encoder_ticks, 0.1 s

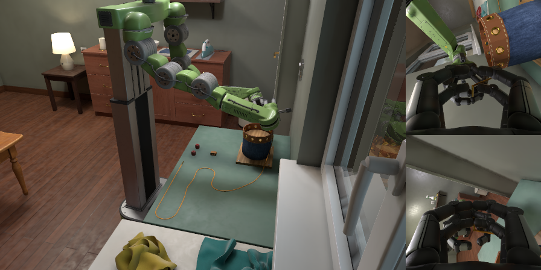R joints 3 55 15 7 112 -112 91, 668 16 1012, -4 97 -24, 37 -21 -91, 0, tips 18 -7 130, 18 6 129, -18 8 130, -18 -8 130. L joints 4 6 29 56 116 -89 -81, 617 -7 993, 34 -94 1, 30 10 -95, 12, tips 18 14 130, 18 -14 131, -18 -14 131, -18 14 130. Torso joints 716. Base. Camera 802 -1394 1638, -29 82 -49, 94 33 0
2082,2668,2221,2125,3321,775,3082,0,18,-7,130,18,6,129,-18,8,130,-18,-8,130,2094,2119,2380,2689,3370,1040,1127,12,18,14,130,18,-14,131,-18,-14,131,-18,14,130,716,0,0,2048

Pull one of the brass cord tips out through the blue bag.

2082,2669,2220,2125,3322,775,3082,0,18,-6,129,18,4,128,-18,5,129,-18,-4,129,2094,2118,2380,2690,3370,1039,1127,10,18,12,130,18,-12,131,-18,-12,131,-18,12,130,716,0,0,2048
